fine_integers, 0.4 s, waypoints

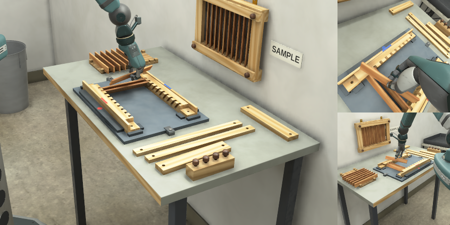R 307 -491 83, 45 31 -84, -47 -72 -52, 3, tips 15 37 124, 21 54 125, 4 55 125. Base. Camera -1264 -961 763, 87 18 -46, 22 -98 1
30665,-49068,8265,-25083,8269,-4742,280,1486,3697,12402,2098,5432,12536,436,5521,12471,0,0,0

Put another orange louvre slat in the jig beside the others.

25232,-50181,6347,-23645,11096,-4925,0,1588,4707,12040,2044,4748,12286,446,5305,12360,5,0,2
